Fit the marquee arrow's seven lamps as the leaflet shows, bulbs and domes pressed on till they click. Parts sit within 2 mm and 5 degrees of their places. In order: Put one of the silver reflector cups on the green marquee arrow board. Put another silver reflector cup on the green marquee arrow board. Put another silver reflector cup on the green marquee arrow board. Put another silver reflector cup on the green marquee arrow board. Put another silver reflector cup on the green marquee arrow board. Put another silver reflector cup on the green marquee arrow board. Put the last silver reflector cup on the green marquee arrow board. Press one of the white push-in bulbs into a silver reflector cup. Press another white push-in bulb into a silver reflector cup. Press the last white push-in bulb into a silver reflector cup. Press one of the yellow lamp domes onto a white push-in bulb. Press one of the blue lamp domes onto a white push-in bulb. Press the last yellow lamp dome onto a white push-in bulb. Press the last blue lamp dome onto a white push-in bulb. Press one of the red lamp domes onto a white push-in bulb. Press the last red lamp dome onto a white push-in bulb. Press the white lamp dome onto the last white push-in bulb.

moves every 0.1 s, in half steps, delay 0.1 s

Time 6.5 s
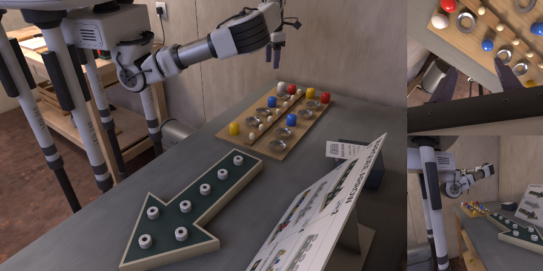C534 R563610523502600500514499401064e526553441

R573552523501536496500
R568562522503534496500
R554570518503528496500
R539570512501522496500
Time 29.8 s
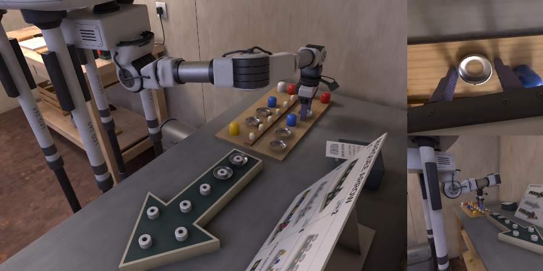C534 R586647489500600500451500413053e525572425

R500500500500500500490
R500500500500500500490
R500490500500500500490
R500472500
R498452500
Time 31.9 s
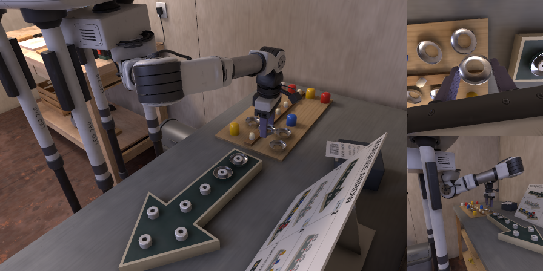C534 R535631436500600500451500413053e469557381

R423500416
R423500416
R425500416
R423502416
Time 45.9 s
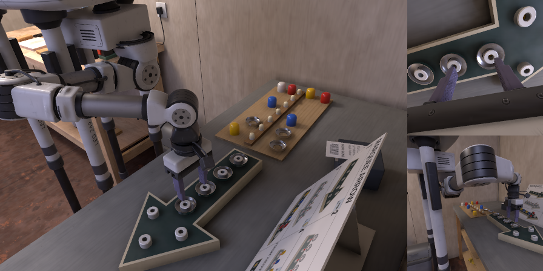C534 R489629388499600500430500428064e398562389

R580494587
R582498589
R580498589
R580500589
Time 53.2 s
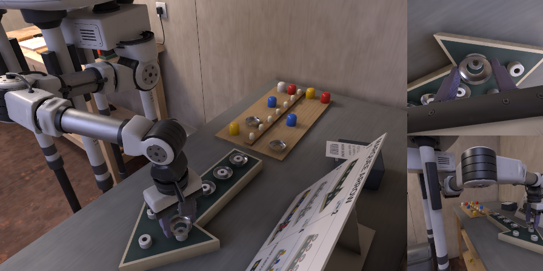C534 R477633356499600500419500442053e395564390

R502520500494500497500
R500522502496500497500
R500518500
R500518500
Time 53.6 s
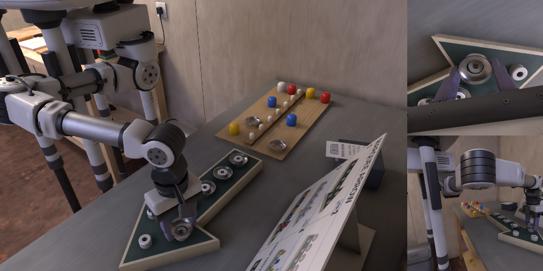C534 R477638356501600498419500442053e394566391

R502518500
R500516500
R500512500
hold
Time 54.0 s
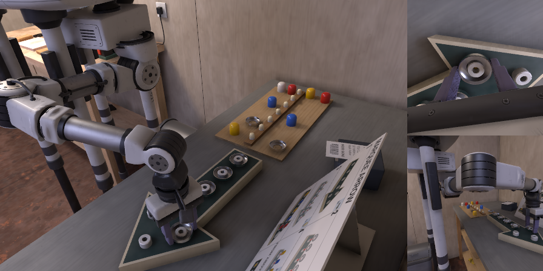C534 R477640356501600498419500442053e394568390

hold
R500500500
hold
hold
R500500500500500500511
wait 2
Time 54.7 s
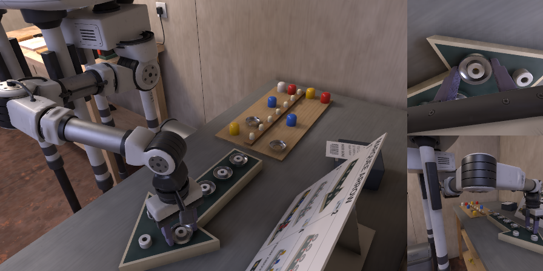C534 R477641356501600498419500442061e394568390

hold
R500488502
R501468504
R508454517
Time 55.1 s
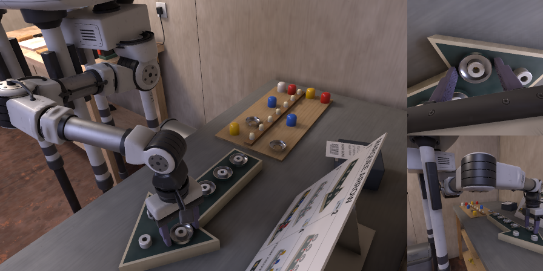C534 R477637356501600498419500442064e394566391

R517454537
R525462562
R536472586
R544484601
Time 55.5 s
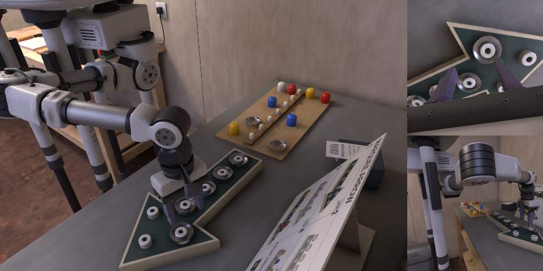C534 R484629370501600498419499442064e395561391

R547494608
R547498608502500500500
R547500610e552480479
R547500610e562478477
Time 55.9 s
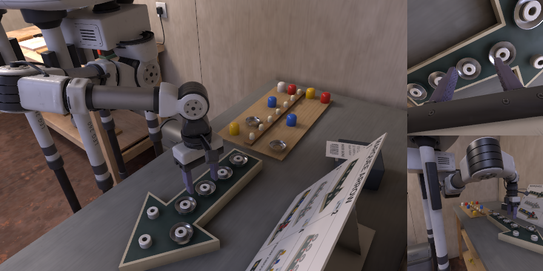C534 R494629392501600498419499442064e403557388

R547502610502500500500e572478476
R547500608e583486474
R547500608e593486475
R549500608502498500500e603494475
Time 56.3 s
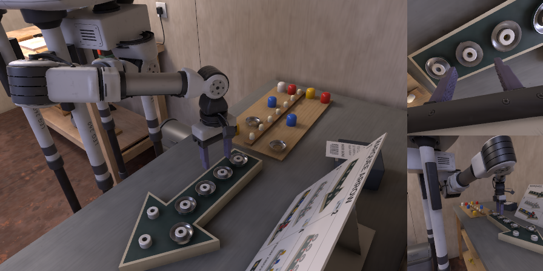C534 R503629411500600498419499442064e419553382

R547502610e613518472
R547500608502500500500e622524480
R547500608
R547500608502500500500
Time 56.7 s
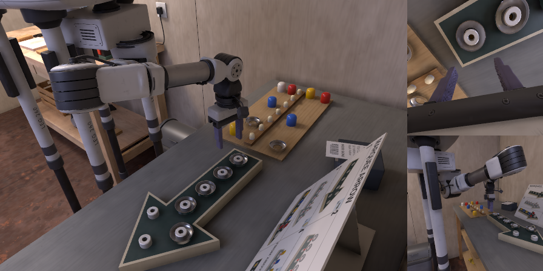C534 R514629436500600499419499442064e444555378

R547500608
R547500608
R547500608
R547502610502500500500
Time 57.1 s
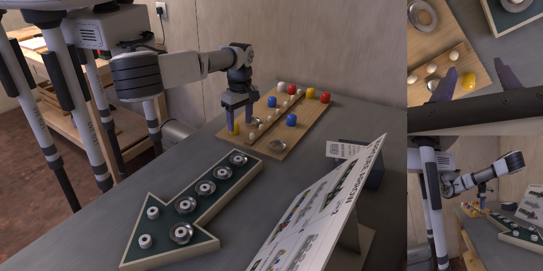C534 R524629457500600499419499441064e472552383

R547504608e627518557
R545510604e617538554
R541518593e601538555
R532528573
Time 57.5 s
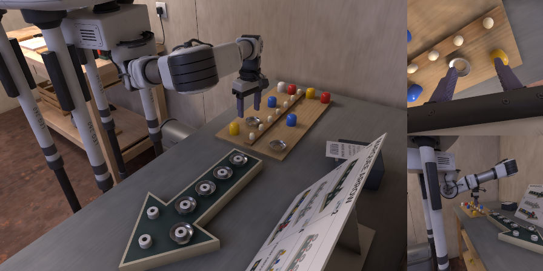C534 R533631475499600499419499442064e496557395

R519540547
R511546524
R505550509
R502538502
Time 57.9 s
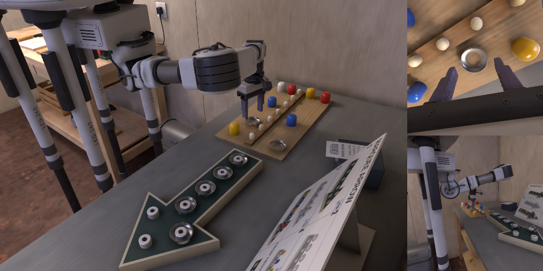C534 R536641482499600499419499441064e505562400

R500520500
hold
hold
R500510498
R500522500
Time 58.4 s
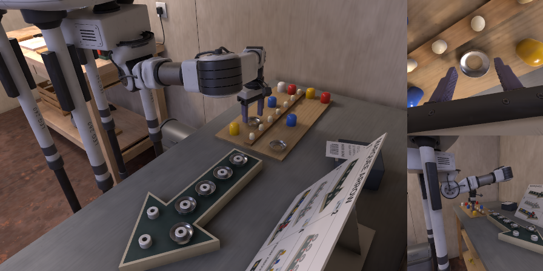C534 R536643482500600499419499441064e505563400

R500524500
R502518500
R502510498
R500504500
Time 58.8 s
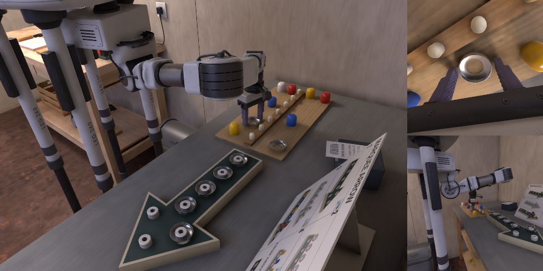C534 R536647482500600499419499441064e506565401

hold
hold
hold
R500500500500500498460
R500500500500500498460
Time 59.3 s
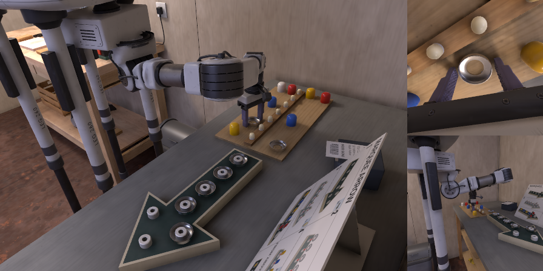C534 R536647482500600499419500441064e506565400

R500500500500500500460
hold
R500500500500500500490
R500500500500500500490
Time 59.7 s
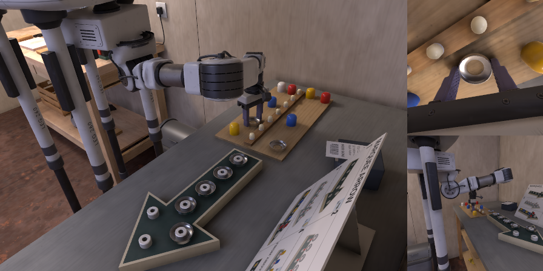C534 R536647482500600499419500441053e506565400

R500500500500500500490
Re499536490
Re498568484
Re496582483
Re497580490
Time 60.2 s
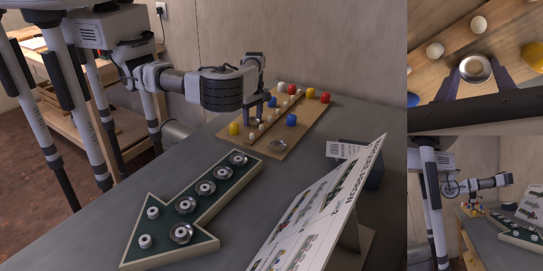C534 R536647482500600500419500441053e506576398

Re497584495
R502500500e494586497
Re493586503
Re493584507
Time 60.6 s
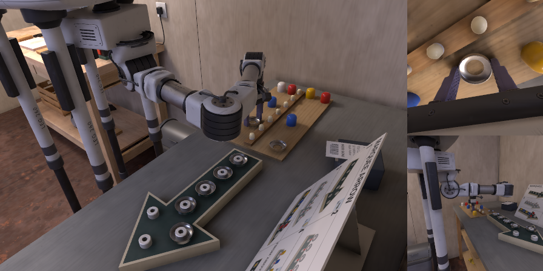C534 R536647482500600500419500441053e504593398

R500498500e492578511
R500484500e499530506
R500466500e507470497
R498452498e509432491
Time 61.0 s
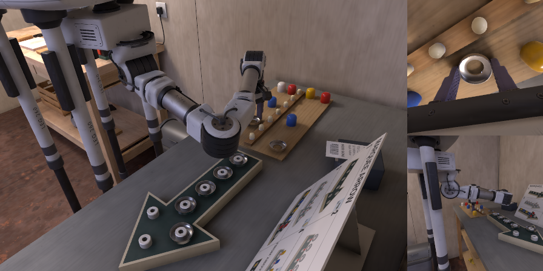C534 R536644482500600499419500441053e504599399

R497446493e504420488
R492450475e483422475
R487458454e460446458
R476472428e433472444
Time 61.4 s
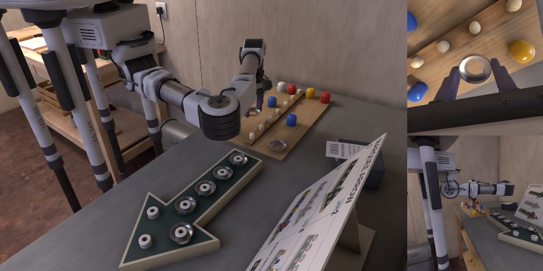C534 R534634476500600500419500441053e501585394

R469482409e411494434
R463488395e393504432
R459496393
R457500395
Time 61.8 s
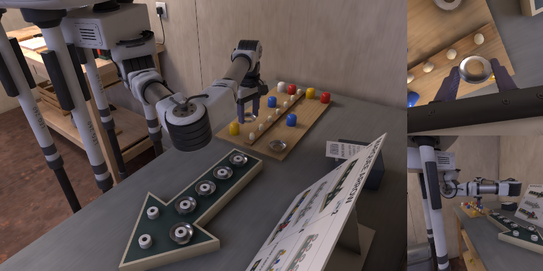C534 R527632458500600500419500441053e480586381

R455500396e368478452
R450500398e362470462
R448500399e358480473
R446500401e361502486
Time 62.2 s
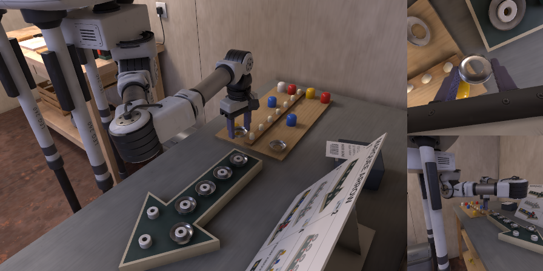C534 R515632435500600500419500441053e452582374

R444500403e363510496
R441500404
R439500406
R435500408
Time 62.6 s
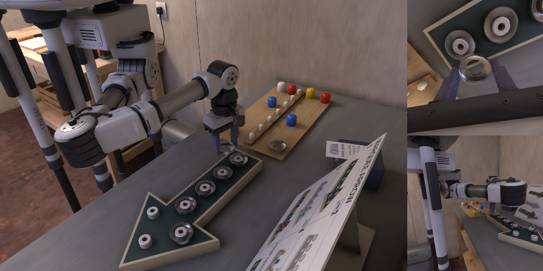C534 R504631418500600500419500441053e425585376

R432500409e384528533
R430500411e391536541
R428500413
R426498414
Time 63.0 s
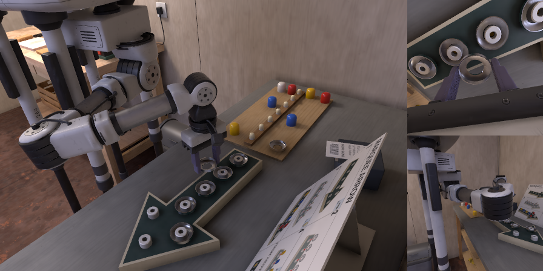C534 R487632398500600501419500441053e402590384

R423500418
R421500420
R419502421
R420504428
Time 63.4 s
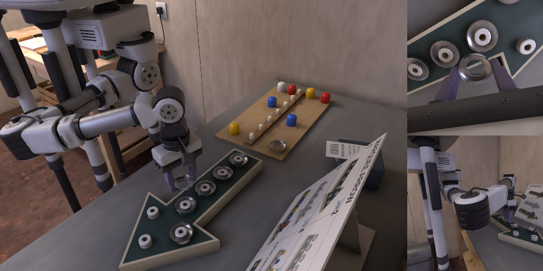C534 R473632384500600501419500441053e385591396

R426506437
R439508449
R455508463e476510527
R475506478
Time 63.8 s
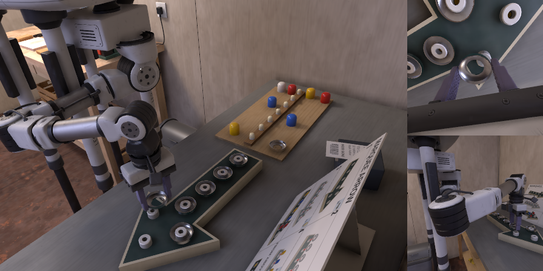C534 R459633373500600501419500441053e377593404

R489504492
hold
hold
hold
R502510500e500494500
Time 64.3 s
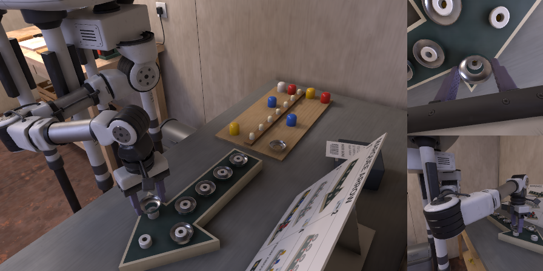C534 R458634373500600500419500441053e376593405

R504520501502500502500e503492496
R502522500e502506498
R502518500e502522500
R500518500e504532503
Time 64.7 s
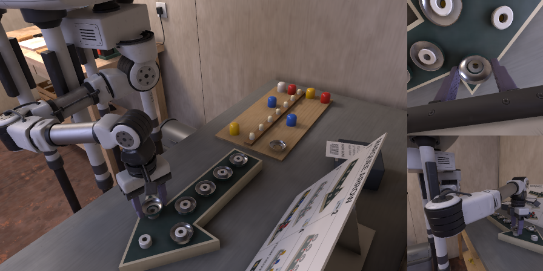C534 R458637373499600501419500441053e377594405

R500518500e506536503
R500516500
R500512500
hold
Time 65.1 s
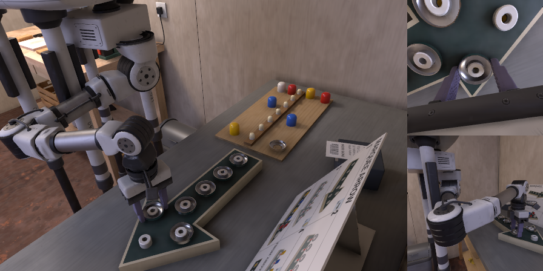C534 R458640373499600501419500441053e377599406

R500502500
hold
hold
R500502500500500500511
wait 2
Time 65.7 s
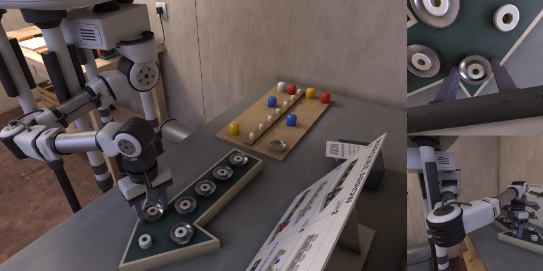C534 R458641373499600501419500441057e377599406

hold
hold
hold
R502488500e499480496
R504468503e497452492
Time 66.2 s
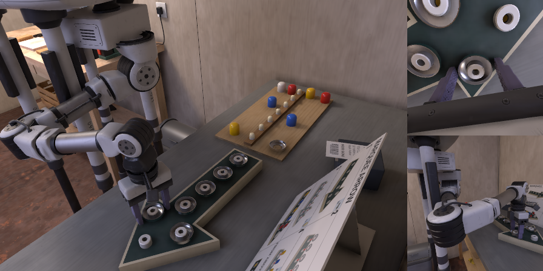C534 R458641373499600501419500441064e377598405

R513452510e500424486
R529450524e507418481
R552460542e527438468
R572472559e545464454
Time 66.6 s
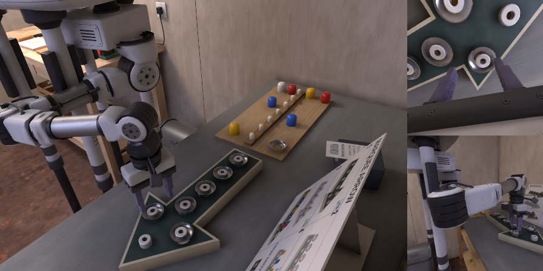C534 R464631377499600501419499442064e379584401

R587484569
R592496572
R594498574
R592500574500500498500
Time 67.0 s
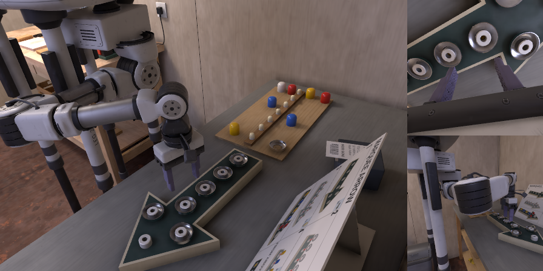C534 R483629391498600500419499441064e394580389

R592500574
R592500574
R592500574
R594500573
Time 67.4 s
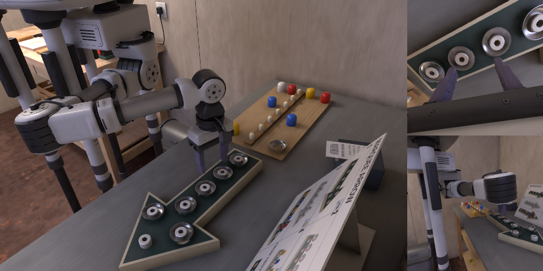C534 R502629405499600500419499442064e417577378

R594500573
R592500574
R592500574
R592500574e633500505
